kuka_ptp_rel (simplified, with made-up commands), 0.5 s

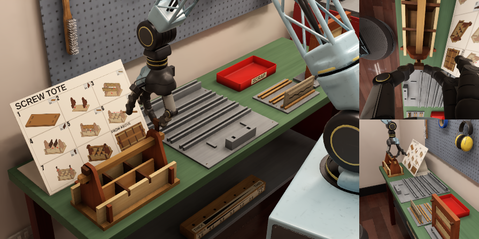R joints 12 33 0 111 0 35 2, 667 -134 190, 2 0 -100, 97 -25 2, 19, tips 0 -23 175, 30 95 176, 0 19 178, -30 108 170. Torso joints 601. Camera -74 1000 1043, 43 -73 -54, -86 -50 0

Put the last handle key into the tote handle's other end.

PTP_REL {A1 -0.10, A2 1.15, A3 -0.01, A4 0.10, A5 0.02, A6 -1.24, A7 0.07}
GRIP(4.1)
